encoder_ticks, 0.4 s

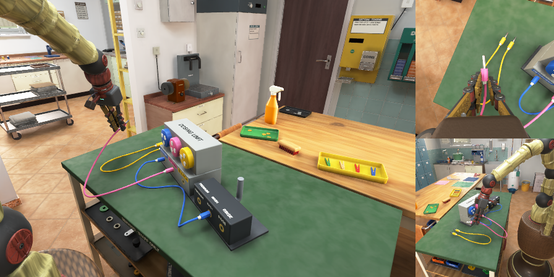R joints -48 -6 33 94 -3 38 18, 435 441 163, 27 25 -93, 54 -84 -7, 14. Torso joints 122. Base. Camera 130 -455 531, 58 69 -43, 76 -64 1
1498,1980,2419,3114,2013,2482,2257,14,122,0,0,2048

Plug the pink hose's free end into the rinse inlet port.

1546,1717,2462,3344,1971,2287,2332,0,122,0,0,2048
